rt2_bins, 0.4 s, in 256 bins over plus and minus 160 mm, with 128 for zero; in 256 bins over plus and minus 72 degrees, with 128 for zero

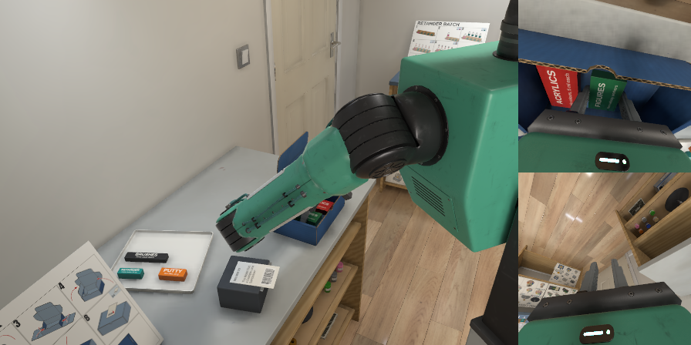R 436 -302 938, 38 0 -92, -1 100 0, 26. L 531 169 839, 22 19 -96, -65 76 0, 53. Base. Camera -440 587 1649, 83 -23 -52, -31 -95 -7

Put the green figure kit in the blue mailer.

0 128 128 128 128 128 128 195 128 128 128 128 128 128 99 128 128 128
